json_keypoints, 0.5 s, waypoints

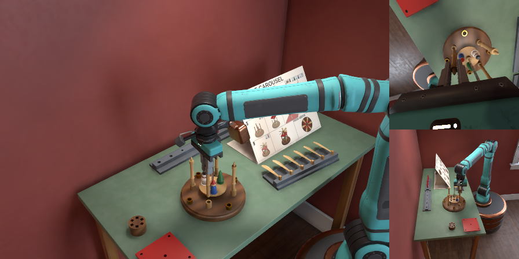R 478 403 201, 0 -1 -100, 98 -18 0, 14. Camera -178 1022 961, 63 -55 -56, -68 -74 -4
{"arm": {"points": [477.8, 404.2, 320.7, 460.7, 406.7, 200.7, 494.5, 400.3, 200.7]}}

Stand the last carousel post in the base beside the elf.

{"arm": {"points": [477.3, 404.8, 301.7, 466.7, 405.8, 181.7, 486.8, 402.0, 181.7]}}
